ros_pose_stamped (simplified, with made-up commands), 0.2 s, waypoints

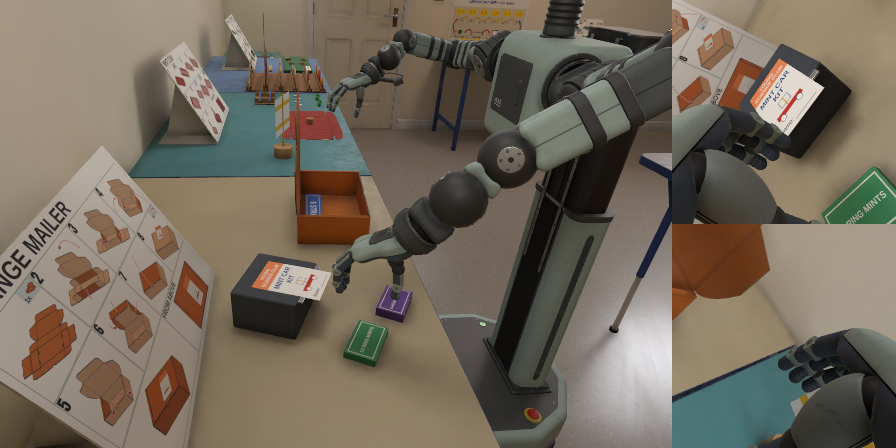R 449 -310 976, 28 13 -95, 88 37 31, 70, tips 12 -2 104, 18 80 105, 3 81 105, -11 81 103. L 490 418 912, 2 -1 -100, -91 42 -2, 66, tips 12 0 104, 18 -79 105, 3 -79 105, -10 -79 102. Base. Camera 608 930 1318, -10 -86 -50, -99 10 4
right_pose: {position: {x: 0.4489, y: -0.3103, z: 0.9762}, orientation: {x: 0.547, y: 0.823, z: 0.132, w: 0.081}}
right_gripper: {position: 0.0703}
right_thumb: {thumb_x: 0.0124, thumb_y: -0.0024, thumb_z: 0.1045}
right_index: {index_x: 0.0180, index_y: 0.0805, index_z: 0.1054}
right_middle: {middle_x: 0.0030, middle_y: 0.0806, middle_z: 0.1055}
right_ring: {ring_x: -0.0106, ring_y: 0.0813, ring_z: 0.1025}
left_pose: {position: {x: 0.4898, y: 0.4180, z: 0.9122}, orientation: {x: -0.540, y: 0.842, z: -0.008, w: 0.006}}
left_gripper: {position: 0.0656}
left_thumb: {thumb_x: 0.0123, thumb_y: -0.0004, thumb_z: 0.1043}
left_index: {index_x: 0.0177, index_y: -0.0787, index_z: 0.1052}
left_middle: {middle_x: 0.0029, middle_y: -0.0786, middle_z: 0.1053}
left_ring: {ring_x: -0.0103, ring_y: -0.0792, ring_z: 0.1022}
base: {forward: 0.0000, left: 0.0000, turn_left: 0.000}

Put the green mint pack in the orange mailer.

right_pose: {position: {x: 0.4493, y: -0.3102, z: 0.9762}, orientation: {x: 0.547, y: 0.823, z: 0.132, w: 0.081}}
right_gripper: {position: 0.0705}
right_thumb: {thumb_x: 0.0125, thumb_y: -0.0024, thumb_z: 0.1045}
right_index: {index_x: 0.0180, index_y: 0.0806, index_z: 0.1054}
right_middle: {middle_x: 0.0031, middle_y: 0.0808, middle_z: 0.1055}
right_ring: {ring_x: -0.0106, ring_y: 0.0815, ring_z: 0.1025}
left_pose: {position: {x: 0.4880, y: 0.4315, z: 0.8683}, orientation: {x: -0.536, y: 0.844, z: 0.001, w: 0.001}}
left_gripper: {position: 0.0730}
left_thumb: {thumb_x: 0.0124, thumb_y: 0.0036, thumb_z: 0.1043}
left_index: {index_x: 0.0177, index_y: -0.0827, index_z: 0.1052}
left_middle: {middle_x: 0.0029, middle_y: -0.0817, middle_z: 0.1052}
left_ring: {ring_x: -0.0103, ring_y: -0.0823, ring_z: 0.1021}
base: {forward: 0.0000, left: 0.0001, turn_left: 0.001}
